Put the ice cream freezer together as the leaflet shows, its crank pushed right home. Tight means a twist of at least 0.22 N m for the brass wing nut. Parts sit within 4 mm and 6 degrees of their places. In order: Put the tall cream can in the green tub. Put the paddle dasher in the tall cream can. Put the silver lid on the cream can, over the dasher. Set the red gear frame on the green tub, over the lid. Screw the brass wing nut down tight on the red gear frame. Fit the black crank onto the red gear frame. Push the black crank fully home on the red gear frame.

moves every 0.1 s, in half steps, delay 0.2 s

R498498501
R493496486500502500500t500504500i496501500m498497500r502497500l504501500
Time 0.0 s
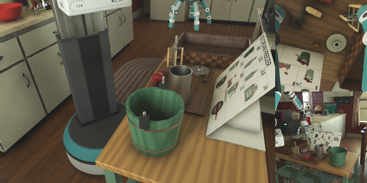C535 R553567478500600500587500549158t500410647i585472647m553573647r447573647l415472647e478439503

R486492464500506500500t500507500i493502500m496494500r504494500l507502500
R480504440500510500500t500510500i491503500m494492500r506492500l509503500
R473528422500512500500t500510500i490503500m494492500r506492500l510503500
R473544415500514500500t500509500i490503500m494491500r506491500l510503500
R473548413498516500500t500506500i490504500m494491500r506491500l510504500
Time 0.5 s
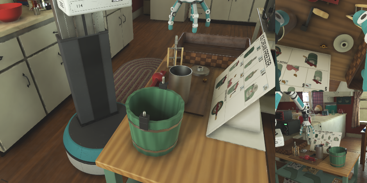C535 R550568468500600500589500545146t500419647i577475647m548566647r452566647l423475647e478439500

R473550415498518500500t500505500i490504500m494491500r506491500l510504500
R471550415500518498500t500505500i490504500m493491500r507491500l510504500
R472552417500516498500t500506500i490503500m493491500r507491500l510503500
R473554422498514500500t500507500i496501500m497497500r503497500l504501500
R479556442498510500500t500508500i496501500m498497500r502497500l504501500
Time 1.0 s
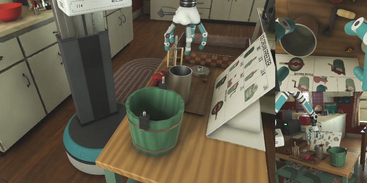C535 R544582444500600501595500530118t500429647i562480647m538552647r462552647l438480647e482447486

R487554468498506500500i500500499m500500499r500500499l500500499
R495536488t500506499i485505498m491487498r509487498l515505498
R496512499t500498500i499500500m499499500r501499500l501500500
Rt500501499i500500501l500500501
Rt500504500i499500500m500500501r500500501l501500500
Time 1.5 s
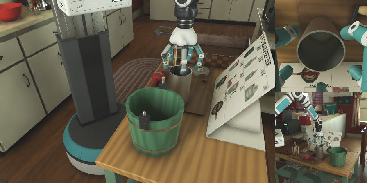C535 R541596433500600500597500523097t500439647i552483646m532544646r468544646l448483646e486457475

Rt500503500i502499500m502502500r498502500l498499500
hold
hold
R498496501
hold
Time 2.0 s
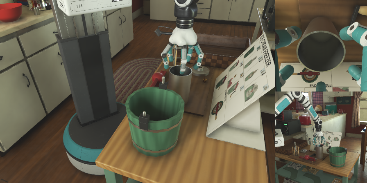C535 R541596433500600500597500523100t500441647i555482647m534547647r466547647l445482647e486457475

hold
R496502499
R498522500500502500500
R500544500t500502500i498501500m499499500r501499500l502501500
R500548500t500505500i495502500m497496500r503496500l505502500
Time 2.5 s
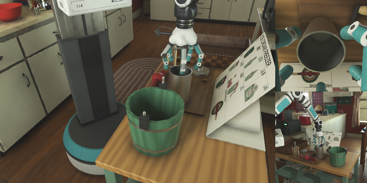C535 R540596433500600500597500523102t500441647i556482647m535547647r465547647l444482647e486457475

R500540500t500509500i492503500m495493500r505493500l508503500
R498522501t500511500i490503500m493491500r507491500l510503500
Rt500511500i489504500m493490500r507490500l511504500
Rt500503499i495501499m497497499r503497499l505501499
Rt500508498i487504497m492489497r508489497l514504497
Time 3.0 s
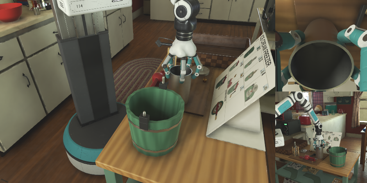C535 R541606433500600500597500523087t500448647i549484647m530542647r469542647l450484647e490464472

Rt500515496i478506494m487481494r514481494l523507494
Rt500517496i476507493m486480493r514480493l524508493
Rm486481494r514480494
Rt500516496i477507494
hold
Rr513480494
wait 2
R498476500
R498452500
R496428499
